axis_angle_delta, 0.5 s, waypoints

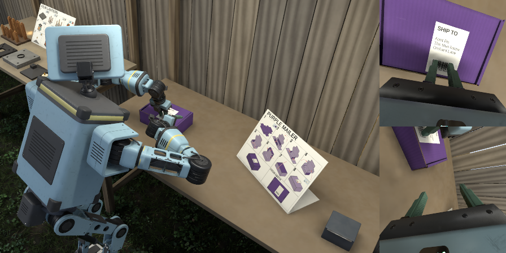R 499 -162 164, 87 15 -47, 46 7 88, 80. L 568 15 97, 26 5 -96, 19 -98 0, 24. Base. Camera -543 -1180 1324, 58 52 -62, 69 -72 4

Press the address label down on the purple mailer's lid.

right position: 0.0 0.0 0.0
left position: -0.6 -0.1 0.0; rotation: 0.31 0.94 -0.10 0.4; gripper: 2.4
base: 0.0 0.0 0.0
